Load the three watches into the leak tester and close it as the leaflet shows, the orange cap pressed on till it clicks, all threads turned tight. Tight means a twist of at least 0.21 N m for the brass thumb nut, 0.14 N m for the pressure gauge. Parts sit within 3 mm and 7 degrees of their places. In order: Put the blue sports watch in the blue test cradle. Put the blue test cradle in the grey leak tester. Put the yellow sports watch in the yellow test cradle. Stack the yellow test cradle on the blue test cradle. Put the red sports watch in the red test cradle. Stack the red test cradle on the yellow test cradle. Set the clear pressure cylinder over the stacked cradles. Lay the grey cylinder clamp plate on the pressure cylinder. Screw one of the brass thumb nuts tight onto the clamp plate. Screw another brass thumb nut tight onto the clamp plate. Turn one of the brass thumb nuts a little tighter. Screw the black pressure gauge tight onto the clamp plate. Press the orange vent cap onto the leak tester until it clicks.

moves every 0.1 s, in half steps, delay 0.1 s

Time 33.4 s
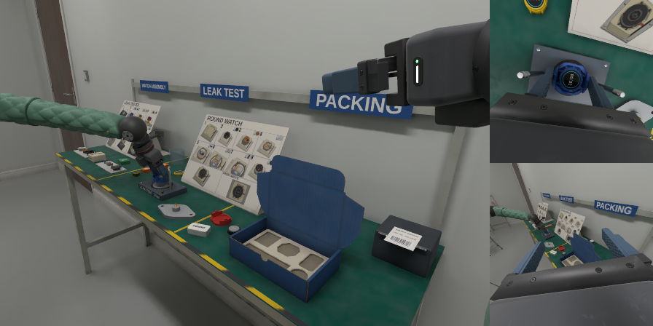C518 R541499334480511597597485521110e516611260 L426596501529591531573500432065e285526485

L500512498
L500508498
L498506498
L498504498
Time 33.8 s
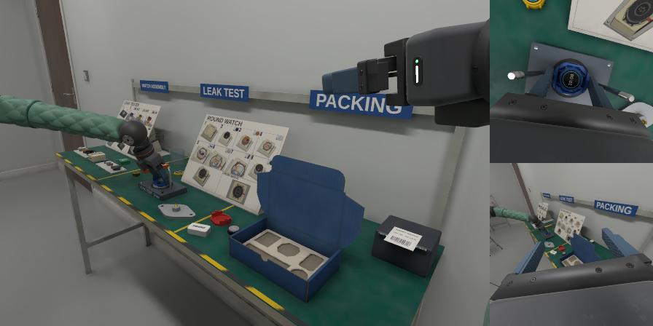C518 R541499334480511597597485521110e516611260 L426599501529590531573500432065e286527485

hold
hold
L500500498500500498510
L500500498500500498507
hold
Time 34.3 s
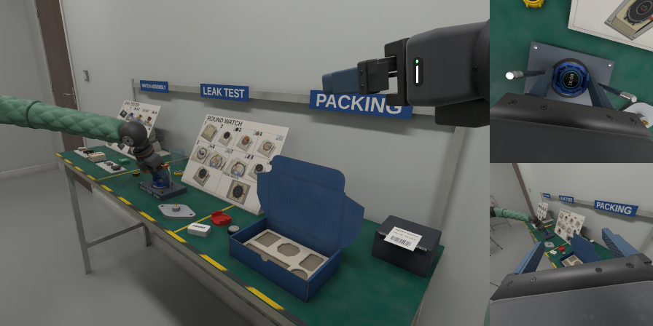C518 R541499334480511597597485521110e516611260 L426599501529590531573500432069e286527485

hold
L498486500
L498470498
L497450494498510502500
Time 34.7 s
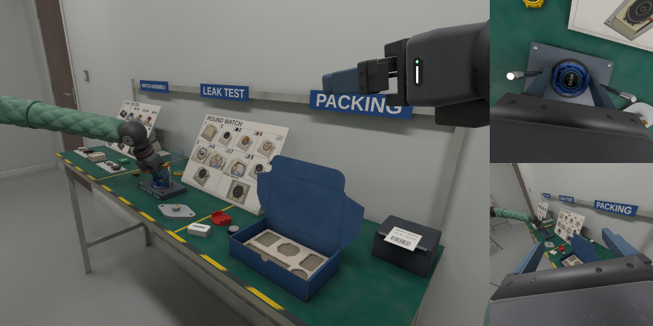C518 R541499334480511597597485521110e516611260 L426598501529590531573500432072e285527485

L494430485497532505500e489472498
L486418474495556507500e479464493
L476420463493574509500
L469422460494582511500
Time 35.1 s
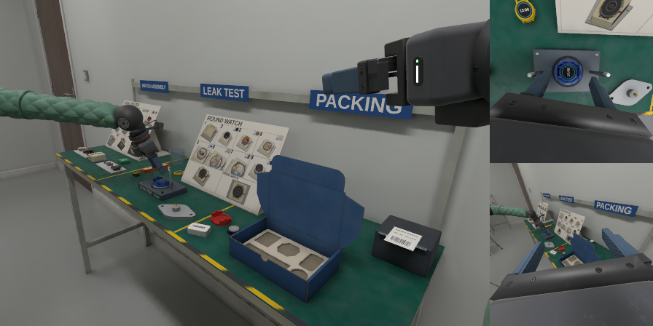C518 R541499334480511597597485521110e516611260 L424585498533592520552500415072e281522483

L468424467496584513500
L479440497498582512500
L496468537500586512500e539490514
L511492571500588514500e565494524
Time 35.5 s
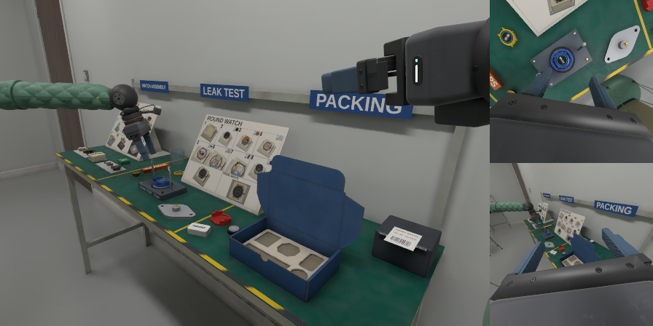C518 R541499334480511597597485521110e515611260 L419572494530595499495500400072e276518482

L519510582504588514500e579498528
L520516588506592513500e590506528
L520518588510594511500e598504527
L521520592514596512500
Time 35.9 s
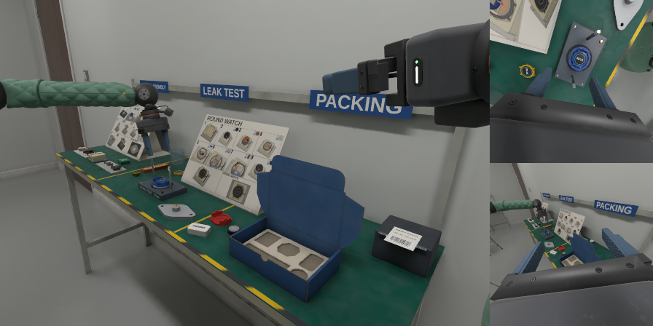C518 R541499334480511597597485521110e515611260 L423574512516598486437499422072e289517486

R497496496 L519520590522592513500
L518524588528590512500
L520536588525594506500e577504512
L522550584517596503500
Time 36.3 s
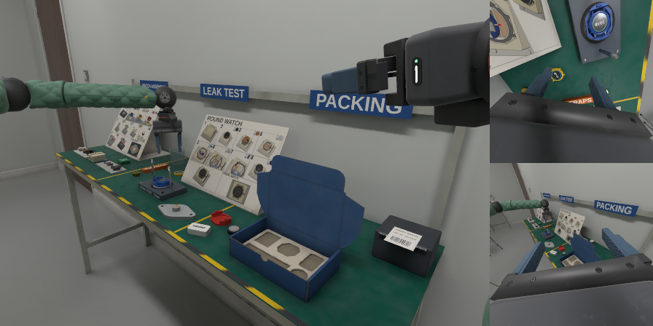C518 R541499334480511597597485521110e516611260 L428579530502600495403500477072e305518490

L517564566508594501500
L511572545504584499500
L504560526502558498500
L500540510502534500500
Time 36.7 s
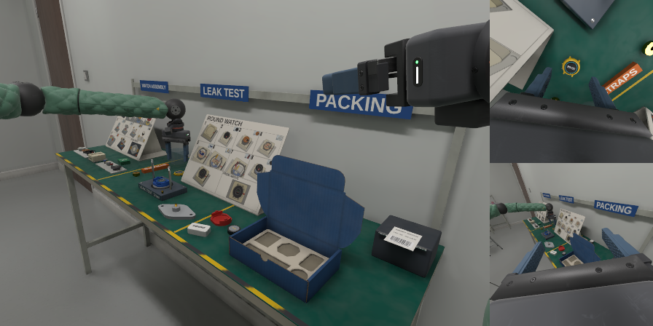C518 R541499334480511597597485521110e515611260 L431593543500600499408500539072e316521491

L498516500
L499504496502504500500
hold
hold
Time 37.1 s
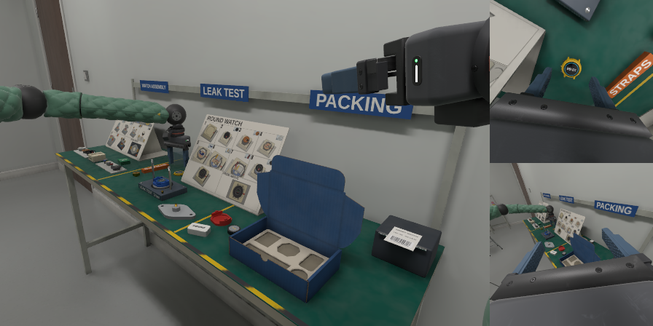C518 R541499334480511597597485521110e515611260 L431597543500600500412500547072e317524491

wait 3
L498496498
hold
L496496499
L496496499
hold
hold
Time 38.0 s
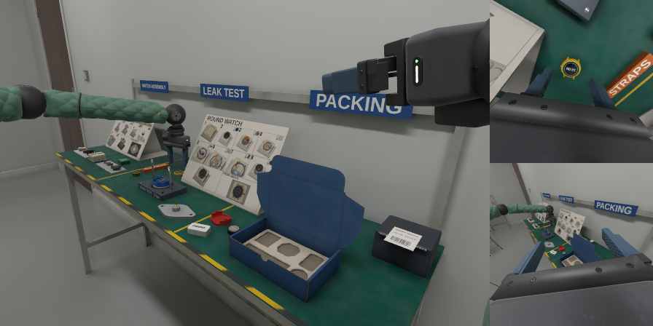C518 R541499334480511597597485521110e515611260 L431597543500600500412500547072e316524491

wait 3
L500510498500500500488
L500524498
L500538500
L500540500
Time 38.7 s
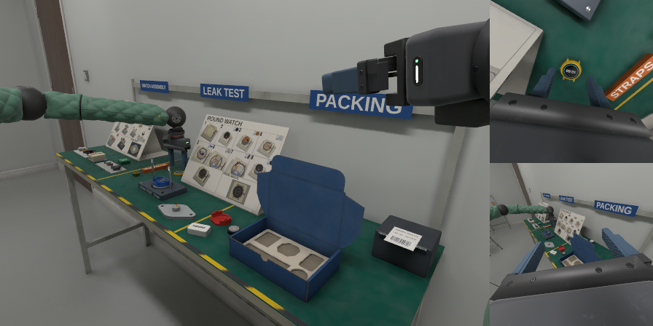C518 R541499334480511597597485521110e515611260 L431600543500600500412500547060e317525491

L498534498
L498522498
hold
L500500498
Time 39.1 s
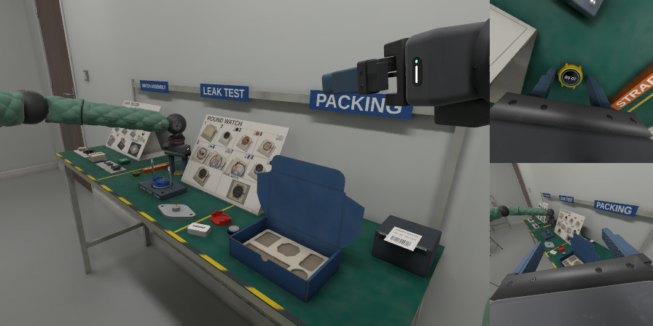C518 R541499334480511597597485521110e515611260 L431607544500600500412500547060e317528491

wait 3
L500496498500500500474
hold
hold
L498496500
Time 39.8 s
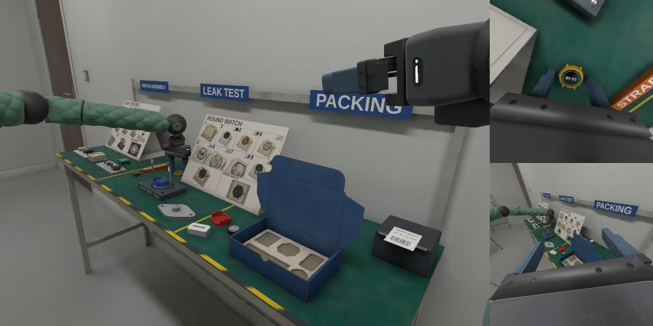C518 R541499334480511597597485521110e515611260 L431607543500600500412500547054e318528491

hold
hold
L498488498
L498472498
